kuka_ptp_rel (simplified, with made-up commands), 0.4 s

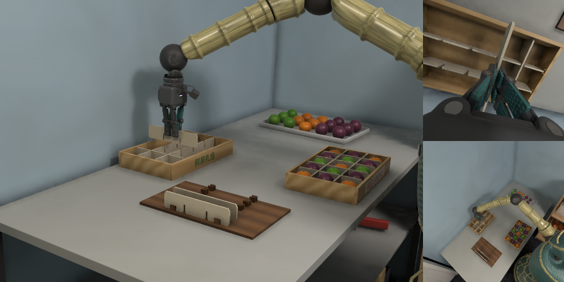R joints 120 16 33 71 -41 -62 39, 925 -175 886, 0 0 -100, 22 97 0, 3. Torso joints 543. Base. Camera 255 1309 1321, 33 -90 -28, -94 -35 3

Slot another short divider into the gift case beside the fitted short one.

PTP_REL {A1 -0.38, A2 -0.07, A3 -0.16, A4 -0.08, A5 -0.01, A6 0.38, A7 -0.05}
GRIP(0.0)
